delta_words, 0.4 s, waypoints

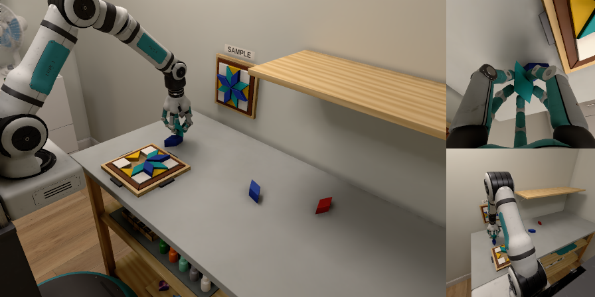R -152 640 1193, 3 99 11, -80 -4 60, 43, tips 0 -29 146, 28 -9 146, 18 24 146, -18 24 146, -19 -6 146. Base. Camera 722, 2 52 85, 100 -4 0

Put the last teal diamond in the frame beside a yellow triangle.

R left 100 near 115 ccw 24 close 15t500501500i496501498m497497498r502499499l504501498
